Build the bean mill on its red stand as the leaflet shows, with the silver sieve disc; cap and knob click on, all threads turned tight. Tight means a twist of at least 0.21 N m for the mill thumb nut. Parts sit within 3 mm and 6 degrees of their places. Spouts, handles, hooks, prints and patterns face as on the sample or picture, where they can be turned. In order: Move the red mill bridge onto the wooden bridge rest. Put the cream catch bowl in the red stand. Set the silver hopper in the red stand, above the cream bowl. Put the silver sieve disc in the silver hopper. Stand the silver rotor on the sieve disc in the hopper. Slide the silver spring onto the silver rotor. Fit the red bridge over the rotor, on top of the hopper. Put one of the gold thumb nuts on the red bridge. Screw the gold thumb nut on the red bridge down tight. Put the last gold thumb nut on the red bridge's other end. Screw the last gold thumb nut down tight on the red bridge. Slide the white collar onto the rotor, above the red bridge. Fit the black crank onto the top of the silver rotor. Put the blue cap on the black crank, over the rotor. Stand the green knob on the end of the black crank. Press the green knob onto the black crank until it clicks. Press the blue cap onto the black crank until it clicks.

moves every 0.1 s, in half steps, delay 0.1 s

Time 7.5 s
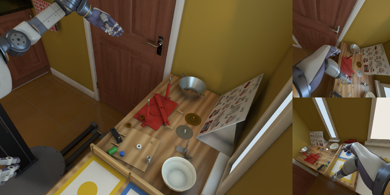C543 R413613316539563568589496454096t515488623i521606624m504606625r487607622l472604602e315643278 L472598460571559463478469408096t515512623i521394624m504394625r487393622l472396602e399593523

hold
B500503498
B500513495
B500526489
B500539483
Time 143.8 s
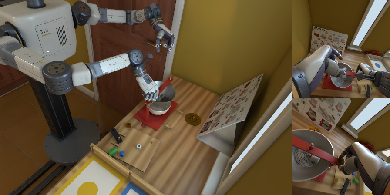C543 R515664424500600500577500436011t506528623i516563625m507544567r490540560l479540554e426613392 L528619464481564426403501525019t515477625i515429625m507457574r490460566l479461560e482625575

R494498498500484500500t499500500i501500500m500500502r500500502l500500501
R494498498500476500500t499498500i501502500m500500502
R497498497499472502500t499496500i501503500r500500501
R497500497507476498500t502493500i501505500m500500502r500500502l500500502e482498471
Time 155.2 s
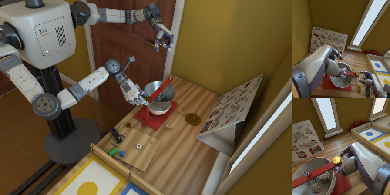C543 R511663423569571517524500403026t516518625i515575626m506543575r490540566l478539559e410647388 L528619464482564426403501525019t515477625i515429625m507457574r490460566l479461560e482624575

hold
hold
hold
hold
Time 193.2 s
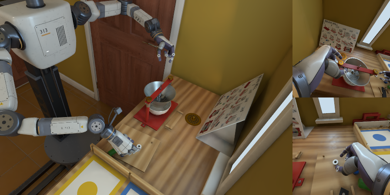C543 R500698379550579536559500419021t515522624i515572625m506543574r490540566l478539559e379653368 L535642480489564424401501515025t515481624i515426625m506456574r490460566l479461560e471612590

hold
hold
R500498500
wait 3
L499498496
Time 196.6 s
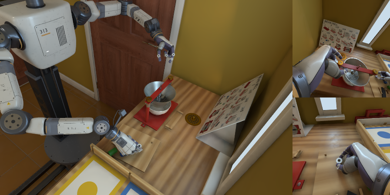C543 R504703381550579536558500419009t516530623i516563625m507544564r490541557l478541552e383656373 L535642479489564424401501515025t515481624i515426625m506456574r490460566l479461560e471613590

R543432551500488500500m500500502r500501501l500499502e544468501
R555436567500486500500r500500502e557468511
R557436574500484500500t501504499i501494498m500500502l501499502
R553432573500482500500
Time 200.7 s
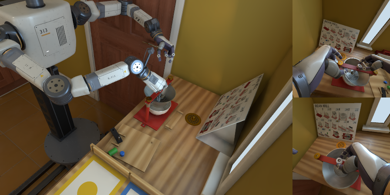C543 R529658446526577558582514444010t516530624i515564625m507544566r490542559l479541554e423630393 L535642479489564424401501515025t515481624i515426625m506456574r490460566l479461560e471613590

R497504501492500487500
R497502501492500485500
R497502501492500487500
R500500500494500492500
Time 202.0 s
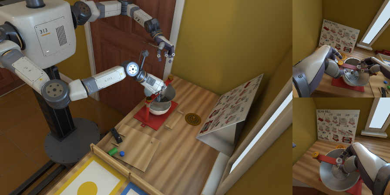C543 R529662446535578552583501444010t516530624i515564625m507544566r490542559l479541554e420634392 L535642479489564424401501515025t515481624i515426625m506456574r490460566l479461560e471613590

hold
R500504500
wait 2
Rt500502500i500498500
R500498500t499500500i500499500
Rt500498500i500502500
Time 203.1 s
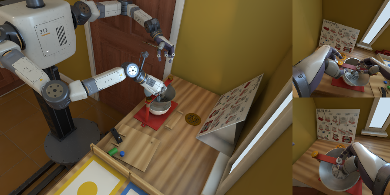C543 R529663446535578552583501444016t516526624i515568625m507544567r490542559l479541554e420635392 L535642479489564424401501515025t515481624i515426625m506456574r490460566l479461560e471613590

R495490494i500501500m500501504r500501503 L494506486500494500500t500496500i500503500
R488474484i500501500r500500502e494484479 L486514458500486500500t501484497i502516497m500500498r500499498l500500498
R475462465500502500500t500499500m500500502r500500502l500500502e483482461 L476524428501476503500t500493499i501507499m500501500r500500499l500500499
R456460445501504498500m499500502e464488441 L468528406500468500500t499504501i499496501r500500501l500501500
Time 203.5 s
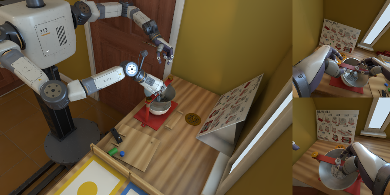C543 R527660444535578552583500444018t515525624i515569625m507545570r490542563l478541557e419634390 L533643474493564424400500509011t516472623i516435624m507456573r490460565l479460559e473615588

R440470431503508497500r500500502e445500428 L457534401500464500500m500500501
R429476424505508497500m500500502 L446536406500464500500r500500501l500500501
R424482422505510497500r500499501l501499501 L431542420500466500500
R422486419503510497500r500499501 L418548435501468498500
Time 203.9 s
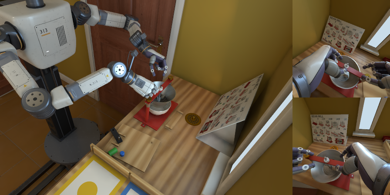C543 R515654430539576552579500439018t515524624i515570625m506544572r490542565l478540558e409633377 L524650455511564424401500486022t515479624i515427626m507456574r490460566l479461560e482632572

R422486419504510495500m500499501e413504435 L410550445501470498500e506584401
R422486419506510495500r500499501l500499501e408498438 L408550446500472500500e497580396
R422484419505510497500m500499501 L410550447500472500500e486578391
R422484419503510497500 L408554446502472501500e475578385
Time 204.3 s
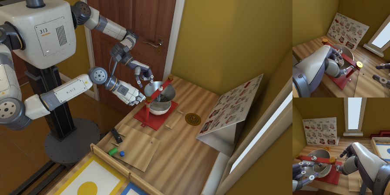C543 R498650412546573550574500433018t515524624i515570625m506543574r490540566l478539560e387634362 L505662443528564428407500464023t515480625i515427626m507456574r490460566l478461560e482654546

R424484420503510497500 L410554447502476501500e465570389
R424486422506510495500 L414558448502480501500e458562399
R424486422506510495500 L418562447500486500500
R422486419503510497500 L423566445500492500500e430564428
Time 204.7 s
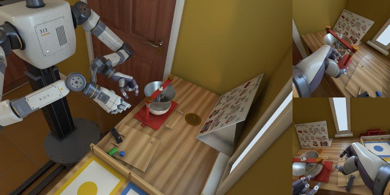C543 R484648398552570549569499428018t515524624i515570625m506543574r490540566l478539560e372632356 L490671434537564433413500451023t515480625i515427626m507456574r490460566l478461560e476664530

R424484420503508497500 L425568443500496500500e403574443
R424484420506510495500 L427568446500496500500e388574450
R422484421506510495500 L427568446500496500500e402552451
R422484421504510495500 L429568446500496500500e427530450
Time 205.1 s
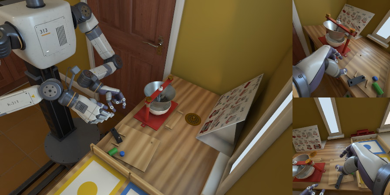C543 R466644380558567547563500423018t515524624i515570625m506543574r490540566l478539560e344626351 L472687422540564435415500448023t515480625i515427626m507456574r490460566l478461560e453680515

R431486426503508497500 L445562447
R445490441503508499500 L476550457
R464492462503506499500 L499534468
R479496479 L505520483
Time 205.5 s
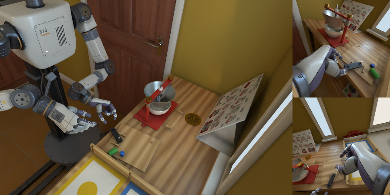C543 R454641367562565545559500419018t515524624i515570625m506543574r490540566l478539560e328619353 L465697413541564435415500447023t515480625i515427626m507456574r490460566l478461560e446682508

R492500491 L502510492
R497500495
hold
hold
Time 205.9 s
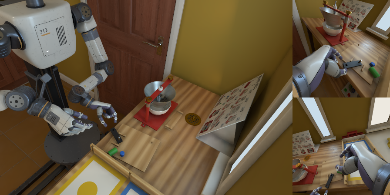C543 R453641366562564545559500419018t515524624i515570625m506543574r490540566l478539560e327618353 L466698412541564435415500447023t515480625i515427626m507456574r490460566l478461560e445682507

hold
L509512490500498500500
L517526478
L521530473
L518526474t500498500i500502500
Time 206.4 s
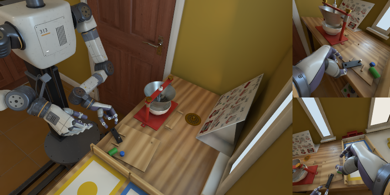C543 R453641366562564545559500419018t515524624i515570625m506543574r490540566l478539560e327618353 L467701410541564435416500446023t515480625i515427626m507456574r490460566l478461560e445682506

L515520479t501491499i501508499m500500499r500500499l500500499e505494485
L509516484t500496500i500504500m499500500r499500500l501500500
L505510491t501489498i501510498m500500499r500500499l501500499
Lt500501500i499500500m500500501r500500501l500500501
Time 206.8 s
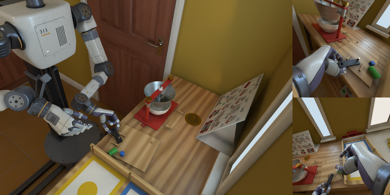C543 R453641366562564545559500419018t515524624i515570625m506543574r490540566l478539560e327618353 L470705405541564435416500446014t515474624i516432625m506456574r490460566l479461559e445681502

Li499499500
L500502500t500498500i500502500r500499500
Lt501486497i502513497m500500498r500500497l500500498
Lt502476492i503523492m500500497l501500497
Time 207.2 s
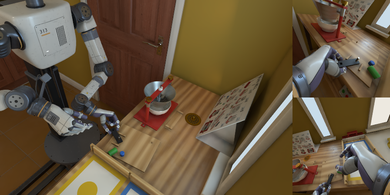C543 R453641366562564545559500419018t515524624i515570625m506543574r490540566l478539560e327618353 L470705405541564435416500446014t515474624i515433625m506457574r490460566l478461560e445681502

Lt502477492i503522492m500500497r500500497
Lt502482494i503518493m500500497r500500497l501499497
Lt502480493i503521492m500500497r500500497
Lt502482494i502519493m500500497r500500497l501500498
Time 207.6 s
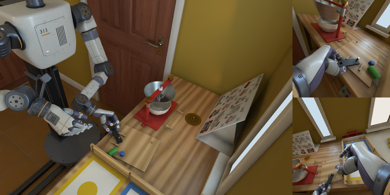C543 R453641366562564545559500419018t515524624i515570625m506543574r490540566l478539560e327618353 L470706405541564435416500446009t515470624i516435625m507456571r490460563l479461557e445681502

Lt501490497i501511497m500500497r500500497l500500498
Lt501488497i502512497m500500497l500500498
Lt501484495i502515495m500500497r500499497l500500498
L500496500t502480493i502519493m500500497l500499498
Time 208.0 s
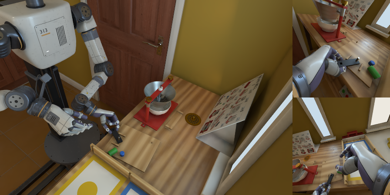C543 R453641366562564545559500419018t515524624i515570625m506543574r490540566l478539560e327618353 L470706405541564435416500446010t515471624i516435625m507456567r490460559l479460554e445681502

L502486501t502477492i503522492
L504466501500504500500t502479493i503520493m500499498r499499499l500499499
L509442505500508500500t501488497i502512497r499499499l500499499
L521420513500516500500t502490498i502509498m500499499e545486522
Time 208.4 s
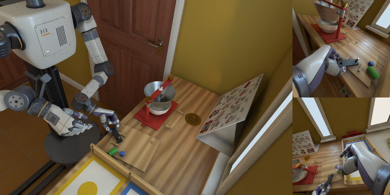C543 R453641366562564545559500419018t515524624i515570625m506543574r490540566l478539560e327618353 L471703405541564435415500447010t515471624i515435624m507456564r490459557l478459552e446681502

L534410519500526500500r500499499e567478540
L545404524500536500500t502487496i502513496r500498499e579470556
L549404526500538500500t501484495i502516495e578466560
L550406528500538500500t502482494i503519494e575460563
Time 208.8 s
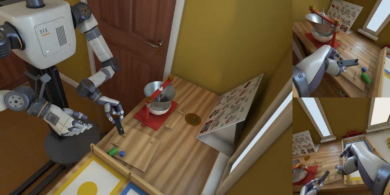C543 R453641366562564545559500419018t515524624i515570625m506543574r490540566l478539560e327618353 L476686408529565429408500462011t515471624i516435625m507455563r490457556l478458551e458677509

L551412531500538500500t502479493i503521492e573454567
L556422536500538500500t503477492i504524491e570446578
L565432547500540500500t502484495i502516495e565440595
L572442558500540500500t501488496i501512496e558434610
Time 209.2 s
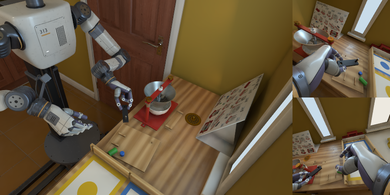C543 R453641366562564545559500419018t515524624i515570625m506543574r490540566l478539560e327618353 L486668414509565424401500488010t515470624i516435625m507455563r490457556l478458551e472668522

L576452566500538500500t502489497i500511497e549426620
L577456568500538500500e538418619
L578458566500540500500e528410611
L580464565499538502500t502486496i502514496
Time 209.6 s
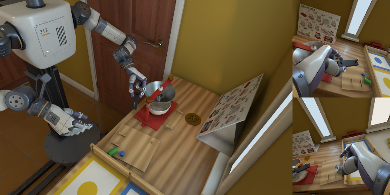C543 R453641366562564545559500419018t515524624i515570625m506543574r490540566l478539560e327618353 L500657426489565425401500515011t515471624i516435625m507455563r490457556l478458551e483653545

L585470562499538502500t501483494i502517494
L592478562499538502500t502480493i503519493
L595486557499538502500t501482494i502517494
L584496547498532499500t502485496i502515496
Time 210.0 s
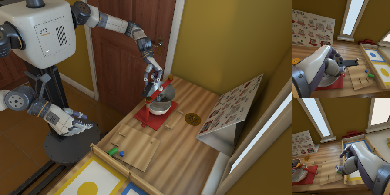C543 R453641366562564545559500419018t515524624i515570625m506543574r490540566l478539560e327618353 L516651439469565431409500540010t515471624i516435625m507455563r490457556l478458551e486636561

L555512532498522499500t502483495i502517494
L524520516498512499500t502480493i503519493
L508518507500506500500t501488497i502512496
L504508501t501490497i502510497
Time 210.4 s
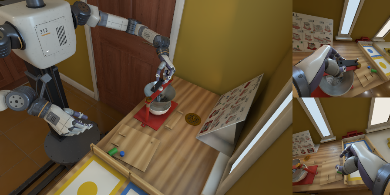C543 R454641366562564545559500419018t515524624i515570625m506543574r490540566l478539560e327618353 L529652446458564436416500555010t515471624i515435625m507455563r490457556l478458551e487634561

hold
hold
hold
L498504499494500505500
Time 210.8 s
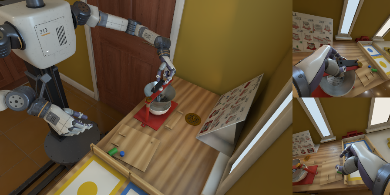C543 R453641366562564545559500419018t515524624i515570625m506543574r490540566l478539560e327618353 L530653446458564436417500556011t515471624i516435625m507455563r490457556l478458551e487635561

L499508502487500507500
L499510502482500509500
L501510503485500508500
L502512501489500507500
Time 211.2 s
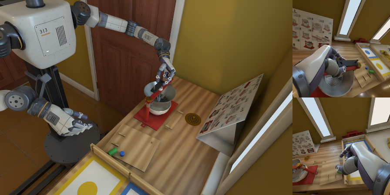C543 R453641366562564545559500419018t515524624i515570625m506543574r490540566l478539560e327618353 L529654446455557431417501556011t515471624i516435625m507455563r490457556l478458551e486637561

L500516500494498505500
L499514497503496503500
L499510497511494504500
L501506496516494503500
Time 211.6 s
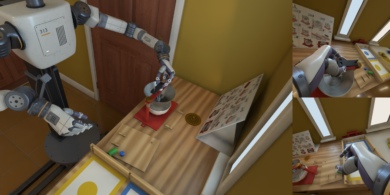C543 R453641366562564545559500419018t515524624i515570625m506543574r490540566l478539560e327618353 L529657446454555430416498554011t515471624i516435625m507455563r490457556l478458551e485639561

L501508496516492503500
L501506498
L500504500504498501500
L499504502502500501500
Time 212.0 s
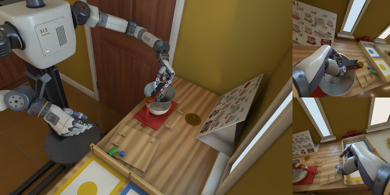C543 R453641366562564545559500419018t515524624i515570625m506543574r490540566l478539560e327618353 L530659446456559433414493550011t515471624i516435625m507455563r490457556l478458551e486637561

L499504502
L499504504
L499504504498500499500
L499502502492500498500
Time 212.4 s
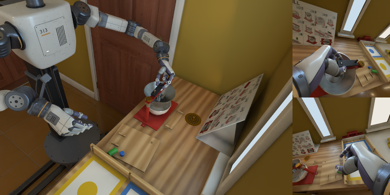C543 R453641366562564545559500419018t515524624i515570625m506543574r490540566l478539560e327618353 L529659446456560433414493550011t515471624i516435625m507455563r490457556l478458551e486637561

L499504502489500496500
L499506502484500497500
L499506502484500497500
L500504500488500498500
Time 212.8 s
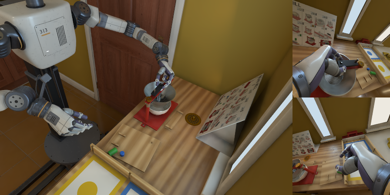C543 R453641366562564545559500419018t515524624i515570625m506543574r490540566l478539560e327618353 L529660447457555428414499551011t515471624i516435625m507455563r490457556l478458551e484639562

hold
hold
L500500500
hold
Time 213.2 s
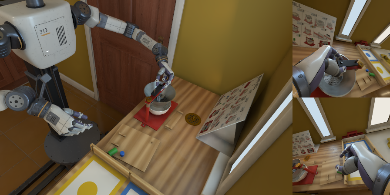C543 R453641366562564545559500419018t515524624i515570625m506543574r490540566l478539560e327618353 L529660446457552426414501551011t515471624i516435625m507455563r490457556l478458551e483641563

L500504500500502500500
L501508498499508504500e503504490
L501508498497510503500
hold
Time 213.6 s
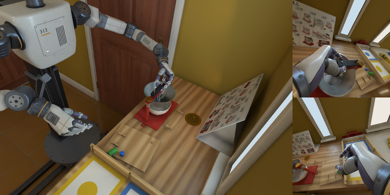C543 R453641366562564545559500419018t515524624i515570625m506543574r490540566l478539560e327618353 L529661446454551427415500553011t515471624i516435625m507455563r490457556l478458551e483641562

hold
Lt502487497i502513497
Lt502484495i502515495
Lt501491498i501509498
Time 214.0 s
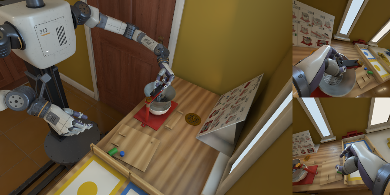C543 R453641366562564545559500419018t515524624i515570625m506543574r490540566l478539560e327618353 L529661446453551428416501555011t515471624i516435625m507455563r490457556l478458551e483642561

Lt500497499i500503499
Lt500501500i500499500
L500498500t500503500i500497500
hold
